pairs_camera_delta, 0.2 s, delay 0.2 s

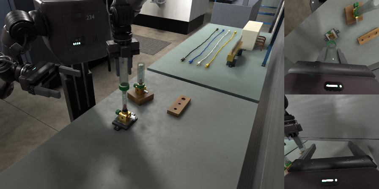R -229 -35 629, 97 22 -13, -24 58 -78, 110. L -71 -87 789, -2 83 56, 94 -17 30, 35. Base. Camera 628, 2 -83 -56

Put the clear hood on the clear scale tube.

R: position x=+0 y=+0 z=+0 | L: position x=-3 y=+25 z=+24 grip=-34 | base forward=+0 left=+0 turn_left=+0.0
